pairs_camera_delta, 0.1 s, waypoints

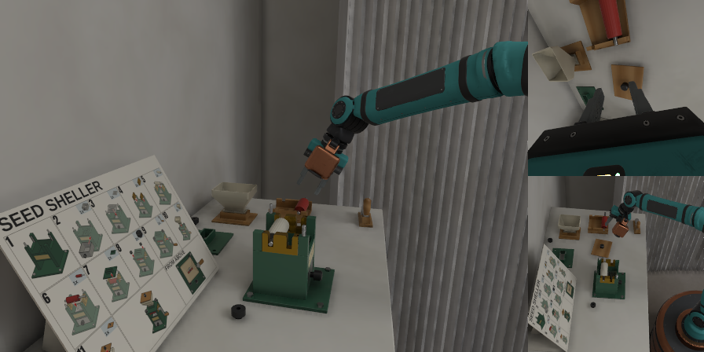R 127 26 1106, -45 83 33, 86 50 -10, 45. Camera 446, 1 -97 -25

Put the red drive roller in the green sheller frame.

position x=+20 y=+14 z=+120 rotation rx=+0.4 ry=+0.4 rz=+0.0
